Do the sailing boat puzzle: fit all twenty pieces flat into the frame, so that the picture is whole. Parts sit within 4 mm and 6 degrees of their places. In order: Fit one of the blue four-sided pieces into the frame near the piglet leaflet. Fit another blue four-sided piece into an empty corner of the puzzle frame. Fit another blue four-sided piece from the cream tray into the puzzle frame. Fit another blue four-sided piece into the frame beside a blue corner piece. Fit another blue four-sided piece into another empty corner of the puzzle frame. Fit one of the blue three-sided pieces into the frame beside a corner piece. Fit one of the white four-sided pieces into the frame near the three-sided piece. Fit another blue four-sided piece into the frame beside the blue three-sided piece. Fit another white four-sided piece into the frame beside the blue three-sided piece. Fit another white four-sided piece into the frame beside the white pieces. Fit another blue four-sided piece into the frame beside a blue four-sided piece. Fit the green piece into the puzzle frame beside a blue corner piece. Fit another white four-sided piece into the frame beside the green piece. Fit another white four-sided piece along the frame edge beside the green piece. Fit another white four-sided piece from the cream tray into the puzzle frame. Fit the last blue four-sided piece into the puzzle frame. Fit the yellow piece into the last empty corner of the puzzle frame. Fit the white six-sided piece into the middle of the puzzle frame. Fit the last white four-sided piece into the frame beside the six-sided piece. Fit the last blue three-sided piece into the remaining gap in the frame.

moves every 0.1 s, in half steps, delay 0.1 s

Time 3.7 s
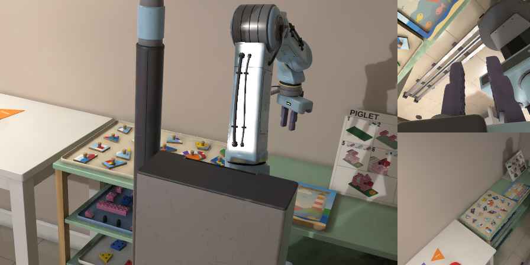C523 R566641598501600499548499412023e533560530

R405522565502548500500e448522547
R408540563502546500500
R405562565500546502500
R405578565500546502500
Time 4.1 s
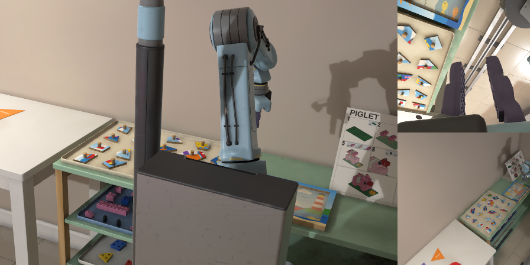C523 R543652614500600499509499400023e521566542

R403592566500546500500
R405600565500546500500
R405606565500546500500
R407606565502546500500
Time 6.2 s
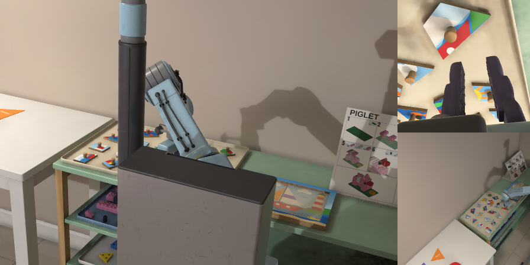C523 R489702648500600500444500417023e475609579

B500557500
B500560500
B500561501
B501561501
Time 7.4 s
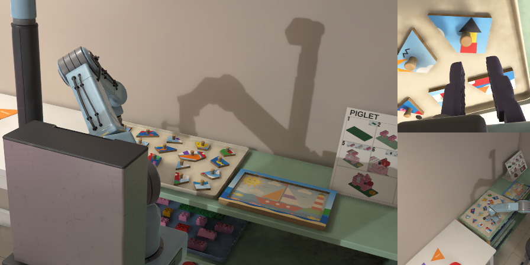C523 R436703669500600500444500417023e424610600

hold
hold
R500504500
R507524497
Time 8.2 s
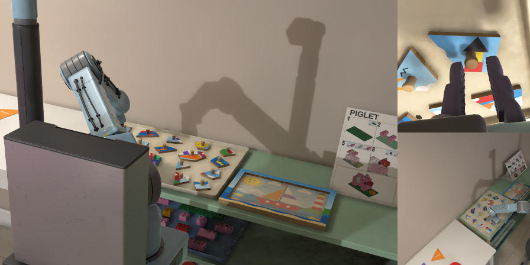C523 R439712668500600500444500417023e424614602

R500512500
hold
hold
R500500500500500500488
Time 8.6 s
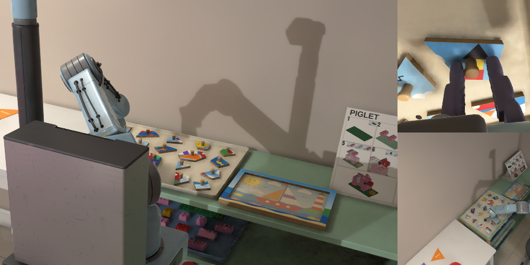C523 R439713668500600500444500417023e424615603

hold
hold
hold
R502498500
R502488500500500500497
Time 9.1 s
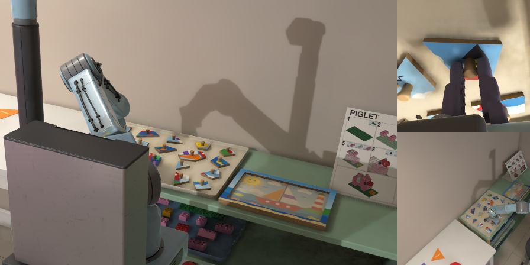C523 R439713668500600500444500417013e424615603

R500476500500500500497
R500462500500500500497
R506454499500498500497
R521458496500492500497
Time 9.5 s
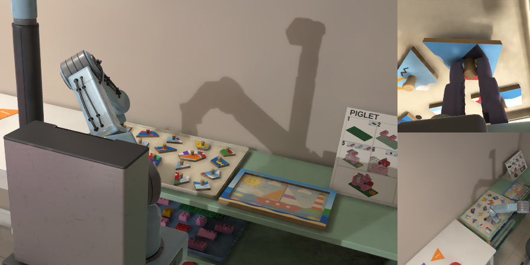C523 R439707668500600500444500417013e425610601

R538468491500488500497
R560484485500480500497
R577494481500474500497
R592500478500470500497
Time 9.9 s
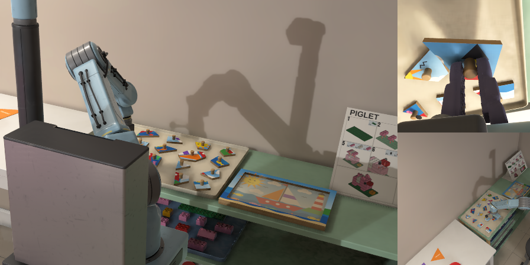C523 R450701665500600500455500411013e433603601

R598500477500466500506
R605500476500464500500
R607500476500464500500
R605500476500466500500
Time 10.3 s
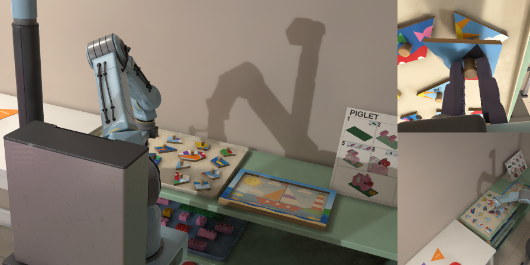C523 R472701660500600500480500402013e450597603

R603500476498466500500
R605500476500466500500
R604500478500464500500
R605498476500464500500
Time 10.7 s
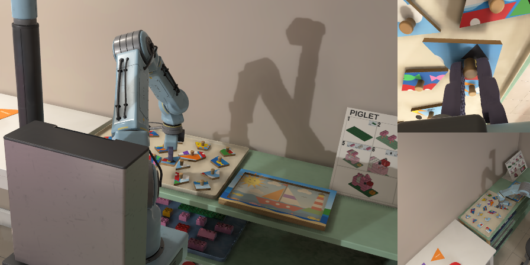C523 R495702654500600500506500400013e468594603

R604500478500466500500
R605500476500466500500
R607500476500464500500
R604500478500466500500
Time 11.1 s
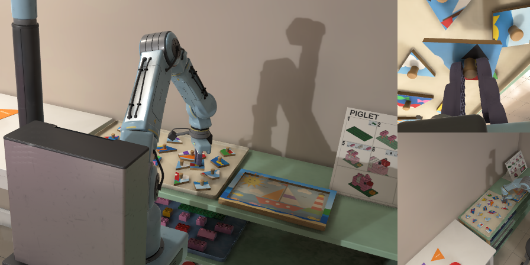C523 R519701649500600499533499406013e486594601

R607500476500466498500
R607500476502464498500
R602500478502464500500
R604500478500466500500
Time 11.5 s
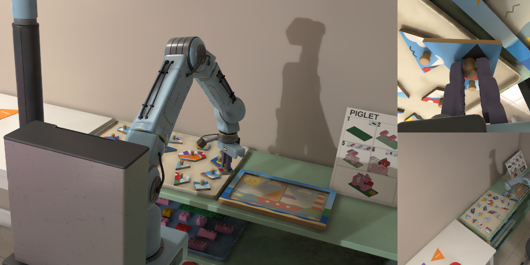C523 R542701643501600500557499418013e504596598

R606500478500466500500
R604500478500464500500
R607500476502464498500
R607500476502466498500
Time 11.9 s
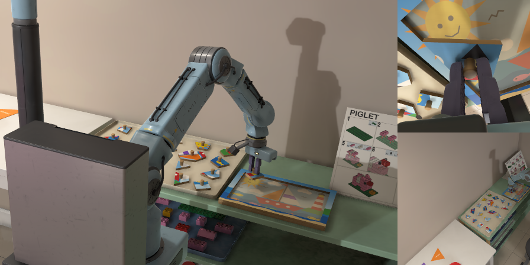C523 R565702638501600500577499437013e520602592

R607500476500466500500
R606502478500464500500
R604502478502464498500
R602500478502466498500
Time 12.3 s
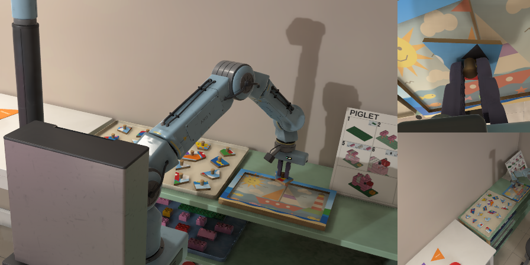C523 R591702632502600501593499463013e535612586

R600500479500468500500
R585504482500472500500
R566508485502476498500
R545512489502484498500
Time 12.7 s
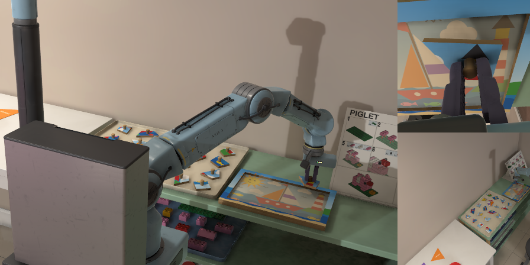C523 R609702628501600501598499481013e547626582

R527514495500492500500
R513508498500496500500
hold
hold
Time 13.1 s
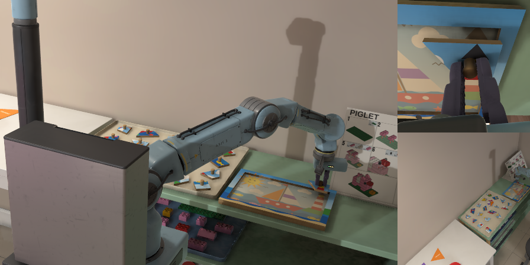C523 R614704627501600501599499488013e549631581

hold
hold
hold
R502510502498500498500
R502518502498498498500
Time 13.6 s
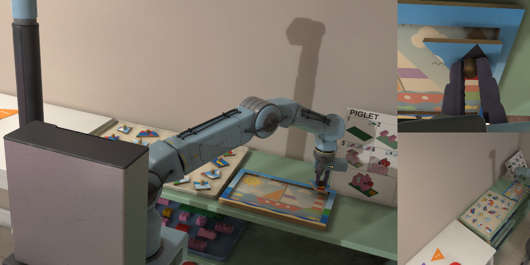C523 R614704627502600501599498488013e549631581

R502522500
R500520500500500498500
R500516500
R500512502
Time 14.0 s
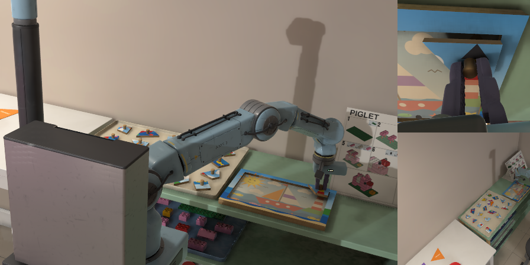C523 R614709628503600501599497489013e549633582

R506510501
R507510504
R506508501
R502506500500500500510
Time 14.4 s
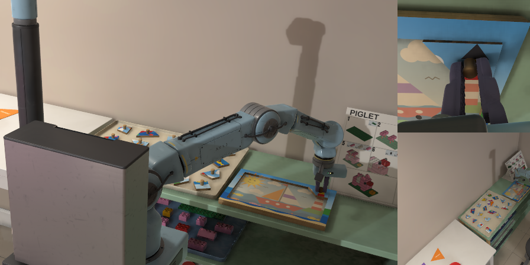C523 R615711628503600501599497489013e550636582

R502502500500500500509
hold
hold
hold
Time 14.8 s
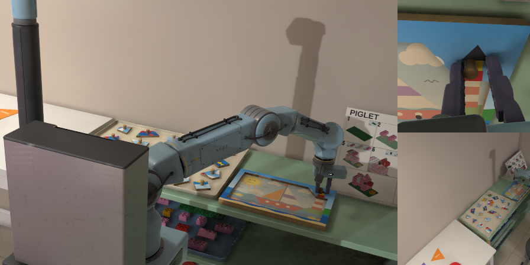C523 R615712628503600501599497489022e550637582

R500498500
R498494500
R498486500
R498480502
R491474506500498500500
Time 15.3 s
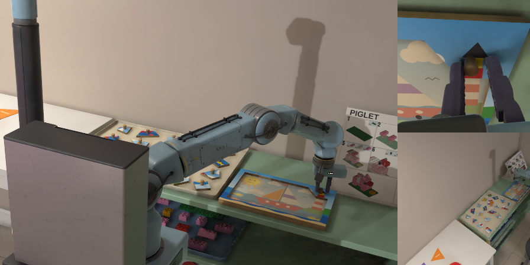C523 R615709628503600501599497488022e550635582

R482470511500494500500
R465474522500486500500
R449484533500480502500
R432494544500474502500
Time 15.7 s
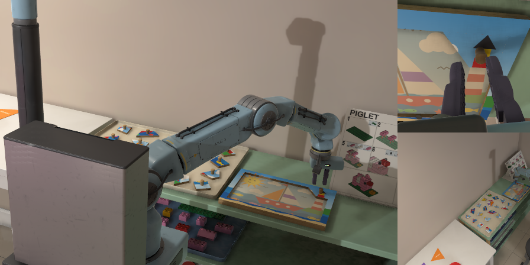C523 R609704632503600501600497496022e545627584

R418498553500468500500
R411500556500466500500
R411500556500466502500
R409500555500466502500
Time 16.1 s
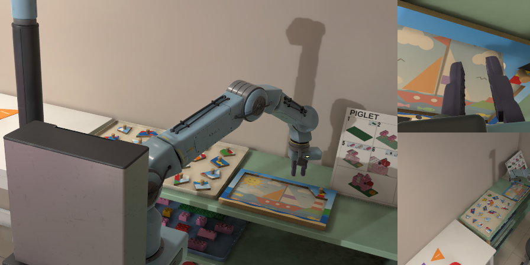C523 R591704643502600501598498520022e537619590

R409500555498466502500
R409500557498466500500
R409500557500466500500
R411498556500466502500
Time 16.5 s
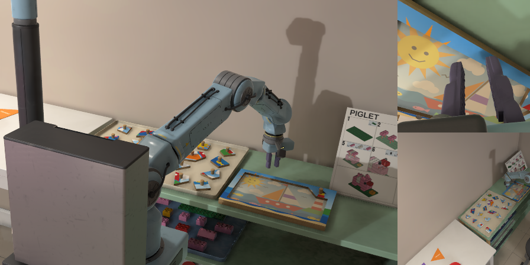C523 R571704656501600501589498545022e527616596

R409500555500466502500
R409502555500466502500
R412500554500466500500
R418500551500468500500
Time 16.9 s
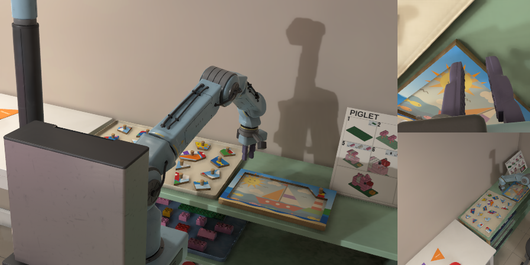C523 R549704670500600500572500569022e518617603

R427500547500472500500
R444506536500478500500
R460510525500484500500
R477512514500492502500
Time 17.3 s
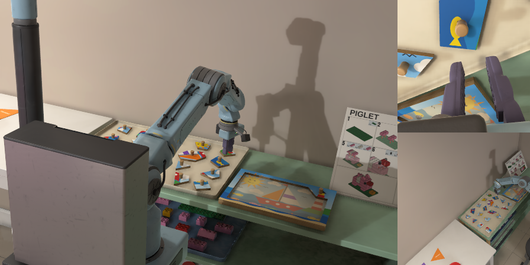C523 R536705678500600500559500581022e512620608

R491512506500496502500
R500508502
hold
hold
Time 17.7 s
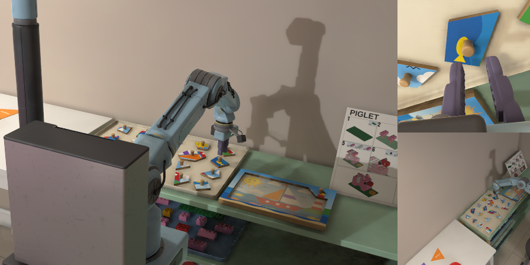C523 R535706679500600500557500582022e511622609

hold
hold
R494510501
R489522504
R491528504
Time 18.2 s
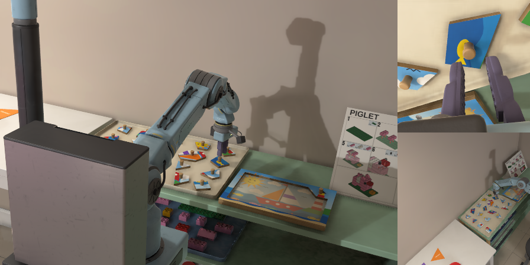C523 R533709679500600500558500582022e511623609

R498528502
R500522500
R500514500
hold
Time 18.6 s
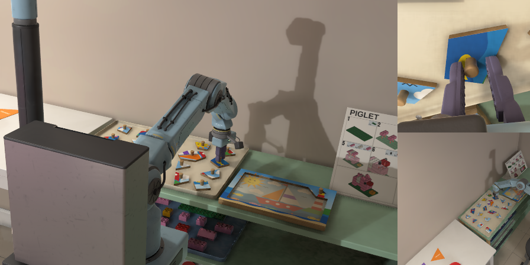C523 R533714680500600500558500582022e511626610

hold
R500500500500500498488
hold
hold
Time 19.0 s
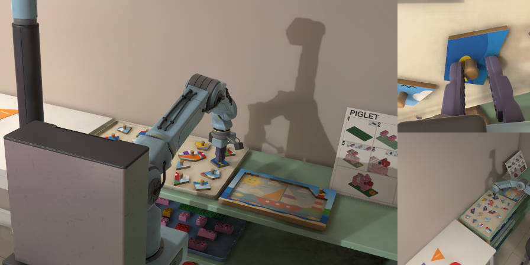C523 R533714680500600500558500582015e511626610

hold
R500498500
R500488500
R500476500500500500496
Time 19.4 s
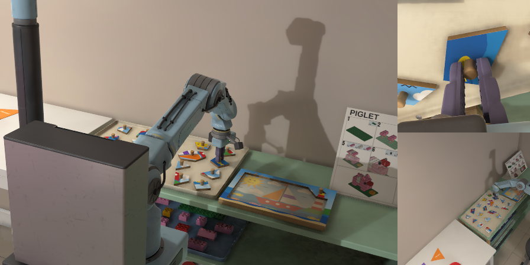C523 R533713680500600500558500582013e511625610

R500460498
R503454495500498500500
R514458482500496502500
R525470468498494502500
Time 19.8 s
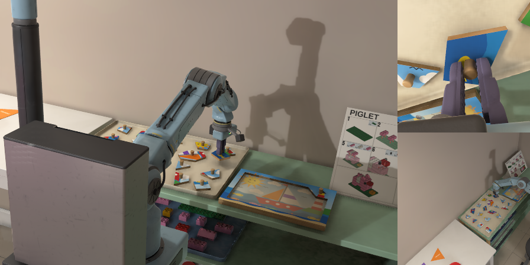C523 R534704678500600500556500583013e511619607

R540482451500490500500
R551494437500486500500e530458463
R562500423500484500500
R568500414500482500500
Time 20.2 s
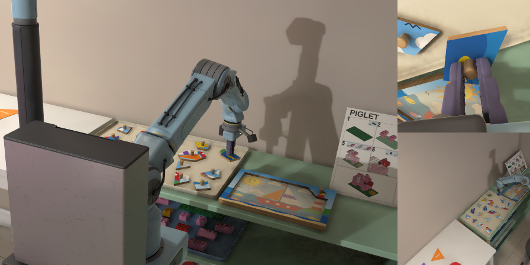C523 R545702664500600500548500588013e518610599

R569498410500482500500
R568498414500482500500
R568500416500482500500
R568500414500482500500
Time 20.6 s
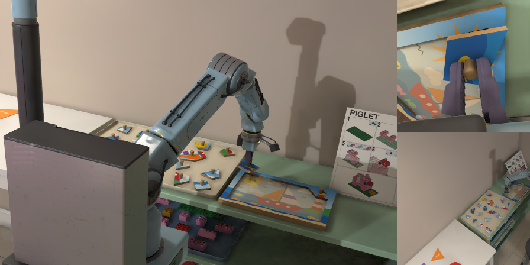C523 R560702645500600500535500594013e528603587

R569500412500482500500
R568500414500482500500
R570500414500482500500
R571498412500482500500
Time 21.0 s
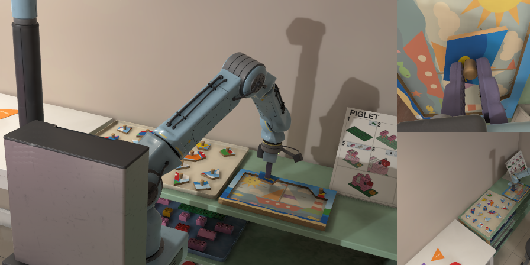C523 R575702625501600500522500598013e538600574

R568498414500484500500
R568500414498482500500
R568500416500482500500
R565502421500484500500
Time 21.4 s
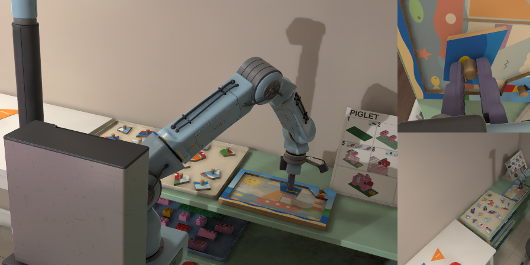C523 R590701606501600500508500600013e546599560

R557504430500486500500
R544508445500488500500
R530510463500492500500
R516512479500496500500
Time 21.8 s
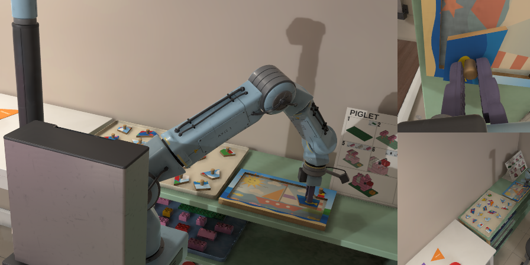C523 R601703593500600500499500600013e551602552

R508508489
hold
hold
hold
R500512500
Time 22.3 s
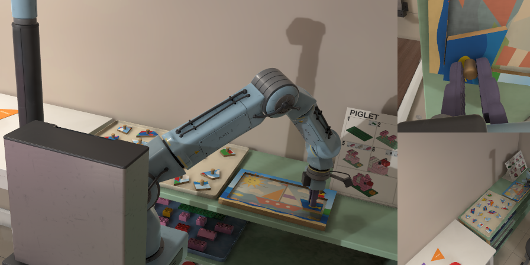C523 R601704592501600500499500600013e552602551

R500522500500500498500
R500524500
R500520500
R500516500
